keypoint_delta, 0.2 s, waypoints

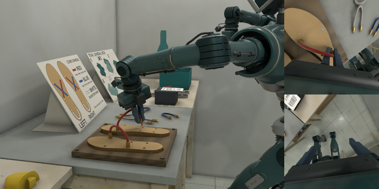R 448 115 1466, 0 100 0, 68 0 74, 110. L -9 308 993, 19 94 27, 80 -31 51, 11. Base. Camera 375, 0 21 98, 100 0 0

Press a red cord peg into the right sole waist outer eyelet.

R500500500 L500500500492503495509497506
